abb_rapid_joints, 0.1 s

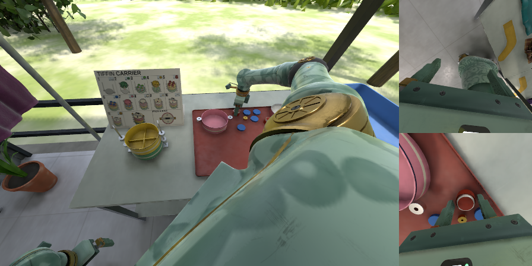R joints 46 82 -71 62 119 -70 -21, 331 -672 835, 0 0 -100, 30 -96 0, 54. L joints 2 5 -8 112 56 -136 61, 343 218 769, 0 0 -100, 0 -100 0, 110. Torso joints 355. Base. Head -50 52. Camera 109 -58 1385, 40 -47 -78, -76 -65 0
T_ROB_R: MoveAbsJ [46.1,81.6,-71.3,62.2,118.9,-70.4,-21.0], vmax, fine, tool0;
T_ROB_R: g_MoveTo 53.9;
T_ROB_L: MoveAbsJ [1.6,5.1,-8.4,112.0,55.7,-136.0,61.2], vmax, fine, tool0;
T_ROB_L: g_MoveTo 110.0;
Set_torso [354.8];
Set_base [0.0,0.0,0.0];
Set_head [-49.6,51.5];

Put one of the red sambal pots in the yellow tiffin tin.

T_ROB_R: MoveAbsJ [46.1,81.5,-71.3,62.0,118.8,-70.2,-21.1], vmax, fine, tool0;
